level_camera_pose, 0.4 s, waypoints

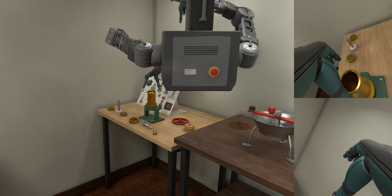R 229 -130 1642, 0 85 52, 20 -51 84, 96, tips 15 -12 123, 21 106 124, 4 106 125, -13 107 122. L 31 335 1583, 0 100 1, 92 0 -39, 71, tips 15 12 123, 15 -106 124, 6 -44 75, -10 -40 66. Base. Camera 564, 0 25 97, 100 0 0
R557468661500585552520449584096t500500500i500500500m500500500r500500500 L508584646500600501592500461071t500500500i500500500m500500500r500500500 B500500500

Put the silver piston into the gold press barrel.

L494580653496598519598508480041t500478501i499521501
